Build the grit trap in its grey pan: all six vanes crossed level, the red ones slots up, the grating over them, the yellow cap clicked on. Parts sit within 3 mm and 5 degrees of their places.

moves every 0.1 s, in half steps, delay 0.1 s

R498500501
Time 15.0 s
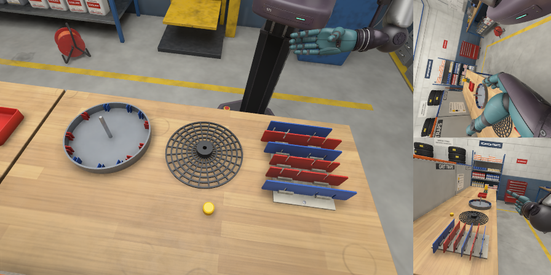C555 R577584396415485450448543574096t515488623i521606624m504606625r487607622l472604602e637507444

B502497500
B507489500
B514479500
R491498502 B521468500
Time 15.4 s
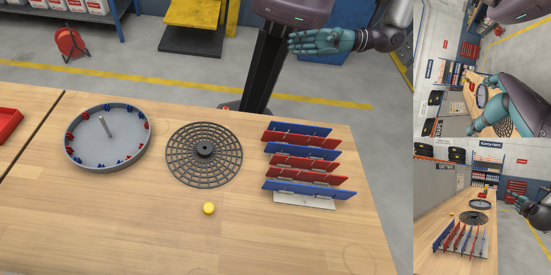C555 R575584396415484450448543574096t515488623i521606624m504606625r487607622l472604602e635507443

B527460500
B531453500
B533449500
B534448500
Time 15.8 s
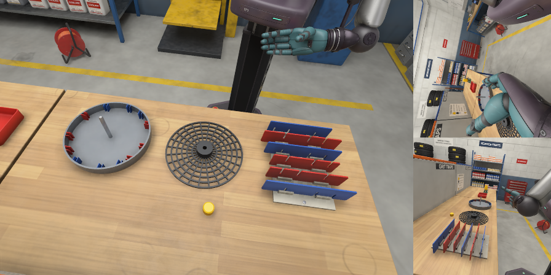C555 R552584393415485450448543574096t515488623i521606624m504606625r487607622l472604602e615507441

B534449500
B533452500
B529456500
B524463500
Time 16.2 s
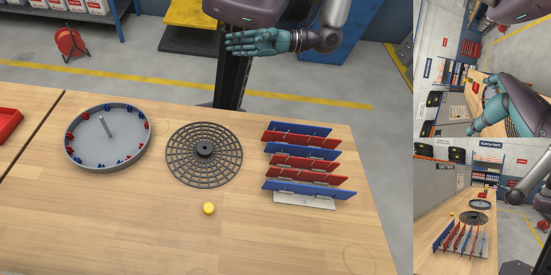C555 R525584390415485450448543574096t515488623i521606624m504606625r487607622l472604602e588507438

B518472500
B512483500
B505493500
hold
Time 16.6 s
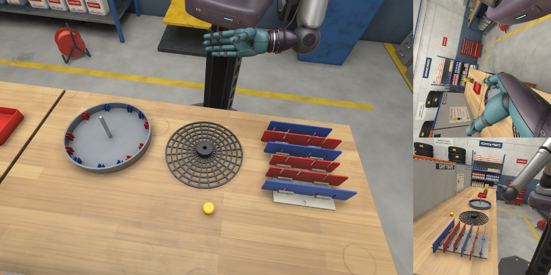C555 R512584388415485450448543574096t515488623i521606624m504606625r487607622l472604602e573507436

hold
hold
hold
hold
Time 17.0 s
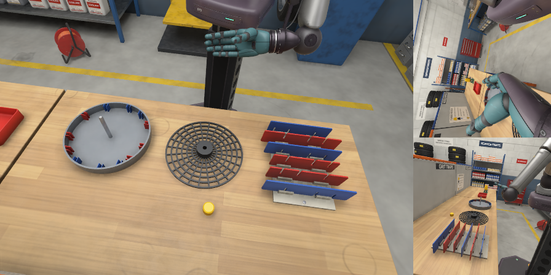C555 R513584389415484450448543574096t515488623i521606624m504606625r487607622l472604602e573507436

hold
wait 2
Rr500499500
Ri501500500m501500500r500482501l500495503
Ri502500500r501452490l503467506
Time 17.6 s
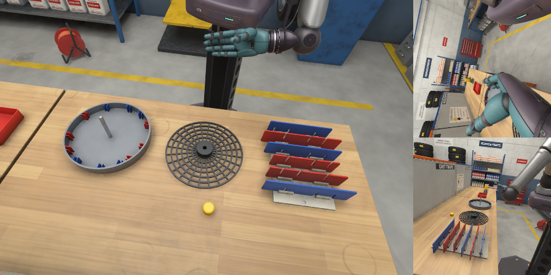C555 R513584389415485450448543574096t515488623i521606624m504606625r487606622l472604602e572507436

Ri502500500m502500500r502439461l507440489
Rr502459450l507445459
Rr501485463l502473455
Rr501498482l501496474
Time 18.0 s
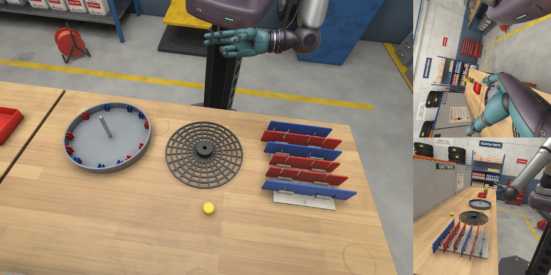C555 R513584389415485450448543574096t515488623i523605624m506606625r489542585l478543589e572507436

Rl500501491
Rt500504501i500494501m500495500r500500496l501500496
R502500499494500499500t500512501i500485501m500488500
R505502493489500499500t500512501i500486501m500488500
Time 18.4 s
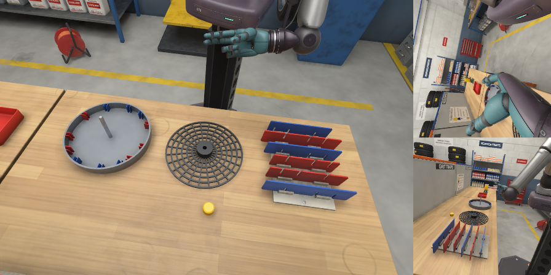C555 R513584389415485450448543574096t515489623i523603625m506605625r490540567l479539561e572507436

R512506486478500497500t500513500i501489500m500488500
R517510479469498496500t500512500i501489500m500488500
R523512474462498494500t500513500i500489500m500488500
R525514473458498492500t500513500i500489500m500488500
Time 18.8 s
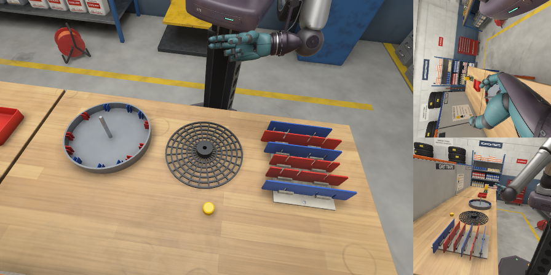C555 R515585386415480451449552568066t515506624i524586626m506588625r490540566l479539560e574509436

R526514472455500492500t500511500i500488500m500488500
R526516472455500492500t500510500i500487500m500488500
R528516471455500492500t500509500i500488500m500488500
R528516471457500490500t500510500i500493500m500493500
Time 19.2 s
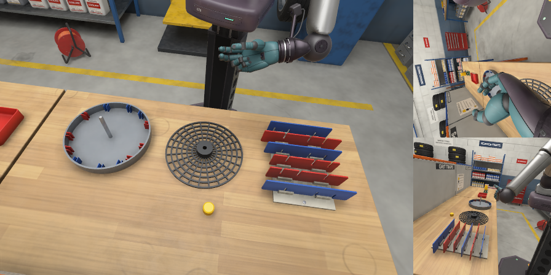C555 R519587382414473457451569554040t515519624i524572626m506575625r490540566l479539560e577513436

R526516472456500489500t500505500i500496500m500494500
R526516472456500489500t500504500
R526518472456502489500t500502499i500498499m500498499
R529518472457502488500t501509497i499496498m500496498r500500498l500501498
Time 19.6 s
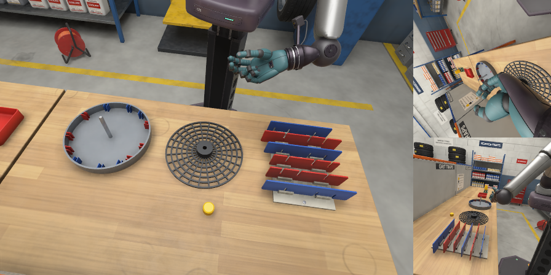C555 R524590376412466467456585530020t515528625i524562626m506564626r490540566l479539560e580516436

R529520472457502488500t500502500i500499500m500499500r500500499l500500499e521528504
R529518472457502488500t500505499i500498499m500497499r500500499l500500499
R529520472456502486500t500509497i499495498m500495498r500500497l500500497
R530520474458502485500t499498501i500502501m500501501r500500501l500500501
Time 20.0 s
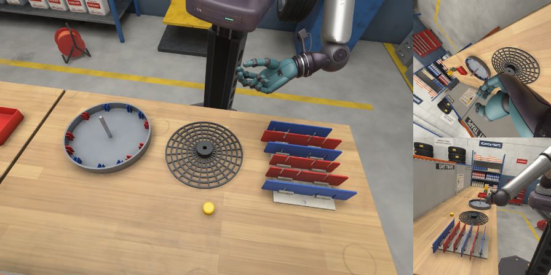C555 R529593371409465476462592509012t516533623i524560625m506561625r490540565l479539559e583521436

R531520471458502485500
R532520473458504485500r500500502
R532520473458504485500i500502500
R532522473459504484500
